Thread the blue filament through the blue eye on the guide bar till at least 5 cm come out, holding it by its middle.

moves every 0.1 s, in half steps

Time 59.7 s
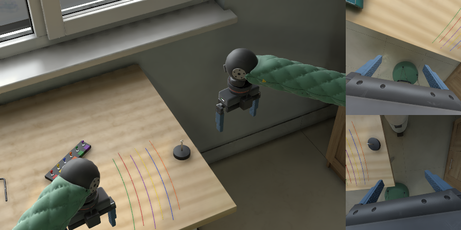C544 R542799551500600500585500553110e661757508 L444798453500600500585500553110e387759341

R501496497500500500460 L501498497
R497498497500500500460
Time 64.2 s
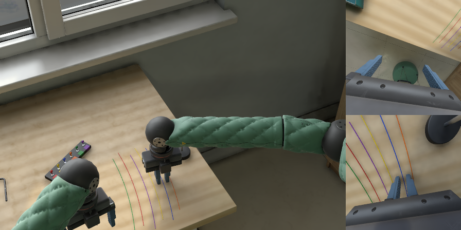C544 R486844532500600500596500530014e611778511 L443798453500600500585500553110e387759341

hold
R502500499
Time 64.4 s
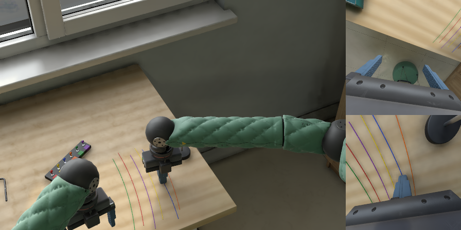C544 R487844532500600500596500530000e611778511 L443798453500600500585500553110e387759341

R502494499
R502484499
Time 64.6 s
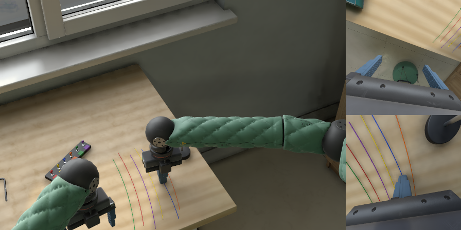C544 R487844532500600500596500530000e611778511 L443798453500600500585500553110e387759341

R502468499
R499454498
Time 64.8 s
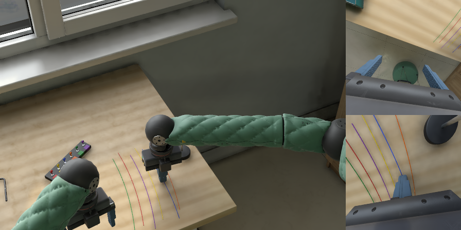C544 R487842532500600500596500530000e611777511 L443798453500600500585500553110e387759341

R495448497
R492450496
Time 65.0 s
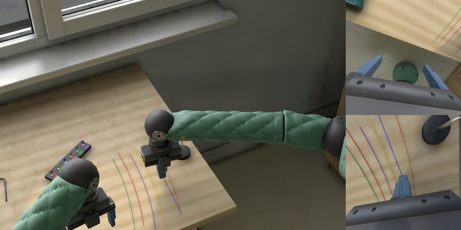C544 R486837532500600500596500530000e611775511 L443798452500600500585500553110e387759341

R490466495
R490482495
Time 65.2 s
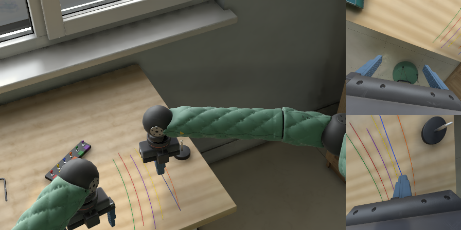C544 R485833532500600500596500530000e610773511 L443798452500600500585500553110e387759341

R495492497
R500494500
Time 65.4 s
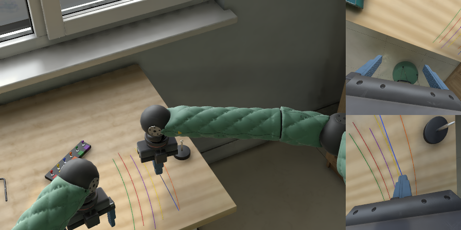C544 R484832531500600500596500530000e609773511 L443798453500600500585500553110e387759341

hold
hold
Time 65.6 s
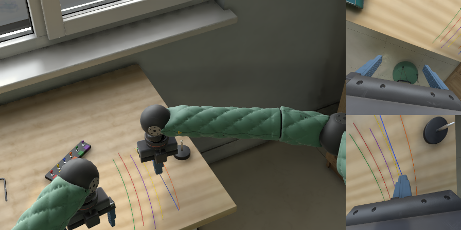C544 R484832532500600500596500530000e609773511 L443798453500600500585500553110e387759341

R497498497500498500500
R488500495501494502500
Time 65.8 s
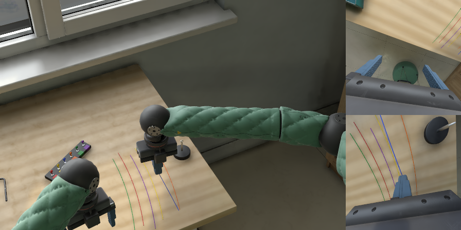C544 R483832531500600500595500531000e608773511 L443798452500600500585500553110e387759341

R475500493501490502500
R465500490503484501500
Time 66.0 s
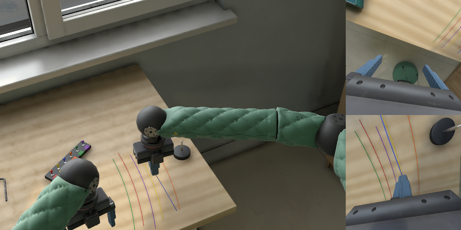C544 R480833531500600500594500535000e606773511 L443798452500600500585500553110e387759341

R456502487503478501500
R452502488503472501500
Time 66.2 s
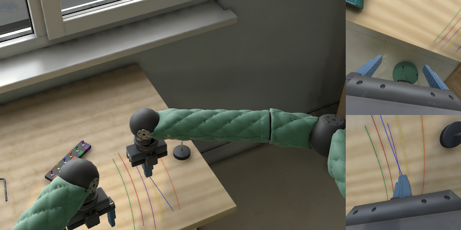C544 R474833529499600501590500543000e602773510 L443798453500600500585500553110e387759341

R450502489503468501500
R448502489503464501500
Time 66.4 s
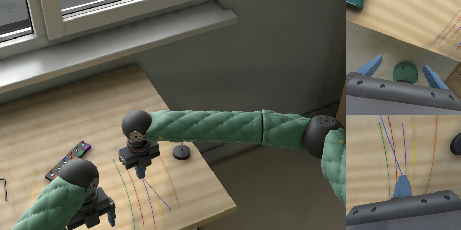C544 R470834529499600501586500551000e597773509 L443798453500600500585500553110e387759341

R446504488503464501500
R447502492503464503500
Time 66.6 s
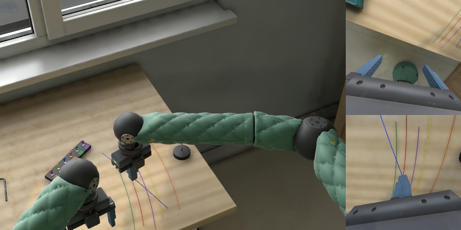C544 R463834527498600502576500565000e591773508 L443798452500600500585500553110e387759341

R445502493503464503500
R444502495503466501500
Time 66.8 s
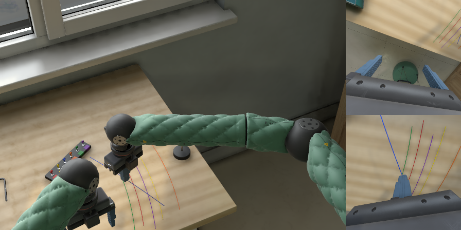C544 R457835527497600503567500574000e586773507 L443798452500600500585500553110e387759341

R446502501501470502500
R454500507501478502500
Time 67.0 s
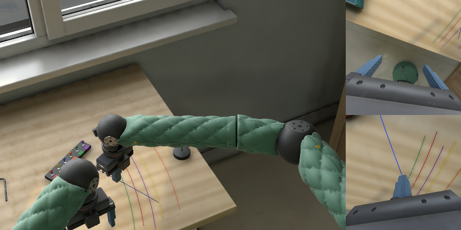C544 R451835527497600502559500581000e579773505 L443798452500600500585500553110e387759341

R465498509501488502500
R475496508503494501500
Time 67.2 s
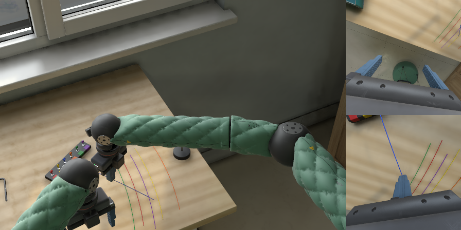C544 R447836528496600502556500583000e575773503 L443798453500600500585500553110e387759341

R486496509
R489496506
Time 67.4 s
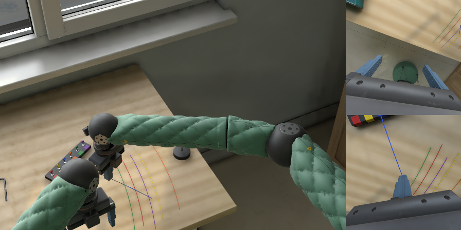C544 R445836529496600503555500583000e572772502 L443798452500600500585500553110e387759341

R492498507
R495498504
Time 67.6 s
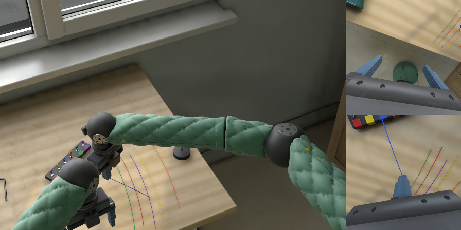C544 R444836530496600503555500583000e571772502 L443798452500600500585500553110e387759341

R498496501
R502496499
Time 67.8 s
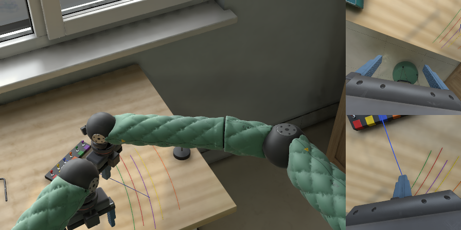C544 R444836530496600503555500583000e570772501 L443798453500600500585500553110e387759341

R502496499
hold
hold
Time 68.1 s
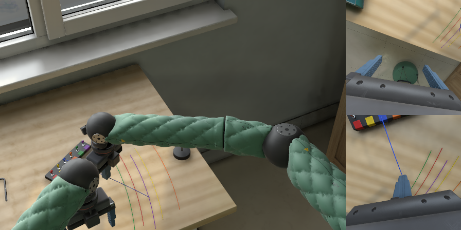C544 R444836530496600503555500583000e570772501 L443798452500600500585500553110e387759341

R500498500
R498498501
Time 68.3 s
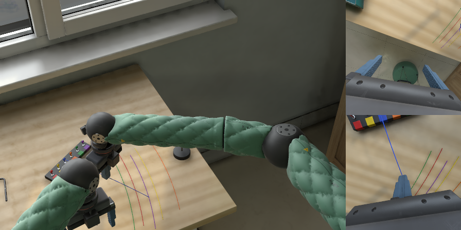C544 R443836530496600503556500583000e570772501 L443798452500600500585500553110e387759341

R496496501
R496496501
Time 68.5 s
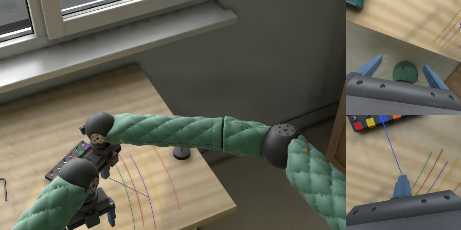C544 R443836531496600503556500583000e569772501 L443798453500600500585500553110e387759341

R495496504
R495498504
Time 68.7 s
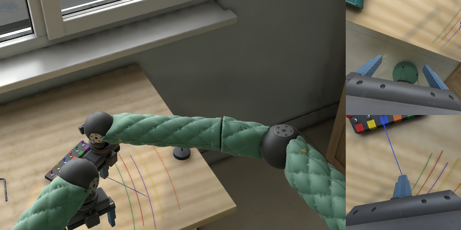C544 R442836531496600503556500583000e568772501 L443798452500600500585500553110e387759341

R493498504
R493498504
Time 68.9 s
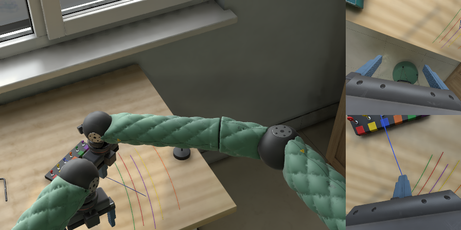C544 R441836532496600503555500583000e567772500 L443798452500600500585500553110e387759341

R493496504
R497496503
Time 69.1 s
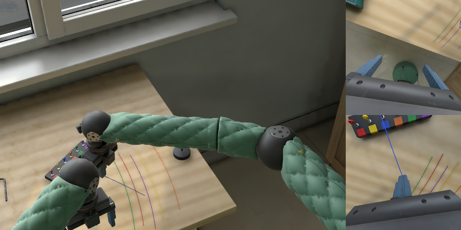C544 R440836532496600503556500583000e566772499 L443798453500600500585500553110e387759341

hold
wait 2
R497498503
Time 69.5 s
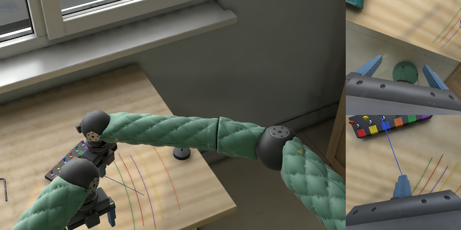C544 R440836532496600503556500583000e566772499 L443798453500600500585500553110e387759341

R491498505
R482500510
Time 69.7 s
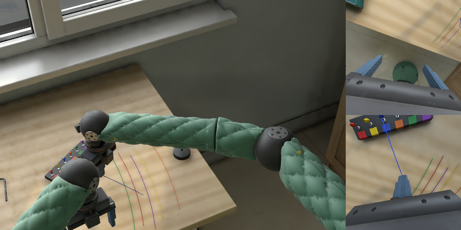C544 R439836533496600503556500583000e564772498 L443798452500600500585500553110e387759341

R476500516
R468500519
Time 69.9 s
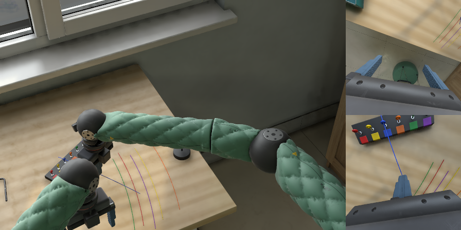C544 R436837535496600503556500583000e560772496 L443798452500600500585500553110e387759341

R464500520501500502500
R466500517
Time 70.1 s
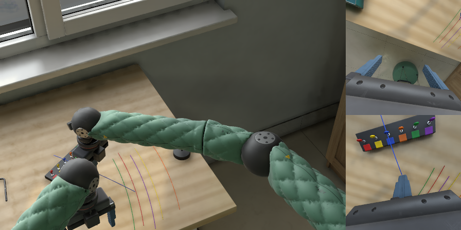C544 R432837537496600503555500583000e554772493 L443798453500600500585500553110e387759341

R471500516
R478498511503500503500
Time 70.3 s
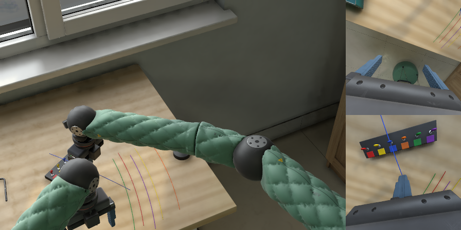C544 R428838539496600503556500583000e549772490 L443798453500600500585500553110e387759341

R488496508
hold
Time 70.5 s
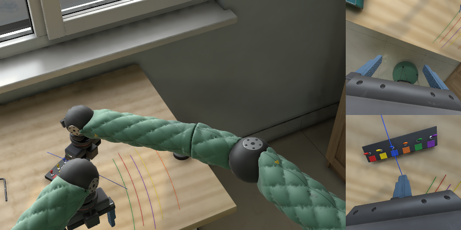C544 R426838540495600504556500583000e547772489 L443798452500600500585500553110e387759341

hold
hold
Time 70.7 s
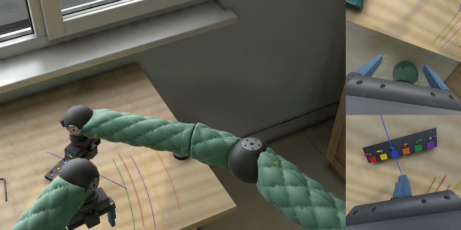C544 R426838540495600504556500583000e547772489 L443798453500600500585500553110e387759341

hold
R503498497500500500530
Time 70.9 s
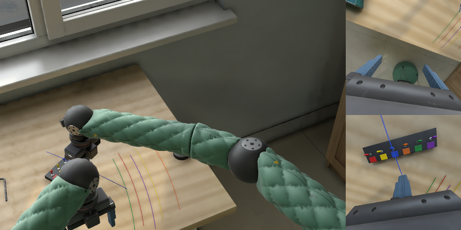C544 R426838540495600504556500583000e547772489 L443798452500600500585500553110e387759341

hold
hold
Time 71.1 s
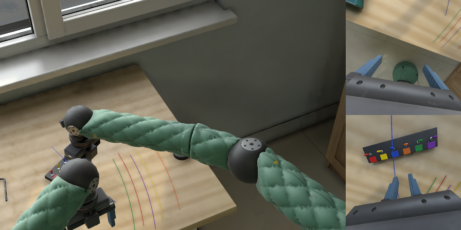C544 R426838540495600504555500583030e547772488 L443798452500600500585500553110e387759341

hold
R504490499
